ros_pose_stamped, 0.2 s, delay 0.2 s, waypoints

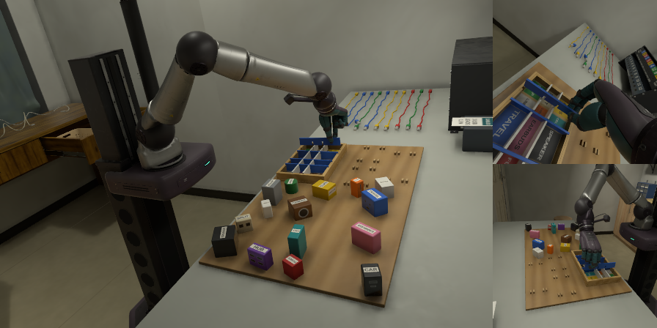R 506 306 855, 3 4 -100, -3 100 4, 0, tips 15 39 124, 23 54 125, 7 53 125, -10 41 57, -21 39 56. Base. Camera 861 -785 1300, -49 77 -40, 87 47 -17
pose: {position: {x: 0.5058, y: 0.3064, z: 0.8551}, orientation: {x: -0.017, y: 1.000, z: 0.020, w: 0.018}}
gripper: {position: 0.0000}
thumb: {thumb_x: 0.0150, thumb_y: 0.0395, thumb_z: 0.1236}
index: {index_x: 0.0234, index_y: 0.0539, index_z: 0.1248}
middle: {middle_x: 0.0067, middle_y: 0.0532, middle_z: 0.1253}
ring: {ring_x: -0.0097, ring_y: 0.0409, ring_z: 0.0572}
little: {little_x: -0.0206, little_y: 0.0389, little_z: 0.0563}
base: {forward: 0.0000, left: 0.0000, turn_left: 0.000}

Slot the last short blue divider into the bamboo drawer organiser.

pose: {position: {x: 0.5056, y: 0.3063, z: 0.8489}, orientation: {x: -0.018, y: 0.999, z: 0.021, w: 0.018}}
gripper: {position: 0.0004}
thumb: {thumb_x: 0.0169, thumb_y: 0.0545, thumb_z: 0.1180}
index: {index_x: 0.0220, index_y: 0.0474, index_z: 0.1221}
middle: {middle_x: 0.0058, middle_y: 0.0453, middle_z: 0.1214}
ring: {ring_x: -0.0099, ring_y: 0.0406, ring_z: 0.0575}
little: {little_x: -0.0200, little_y: 0.0389, little_z: 0.0567}
base: {forward: -0.0003, left: 0.0007, turn_left: 0.000}
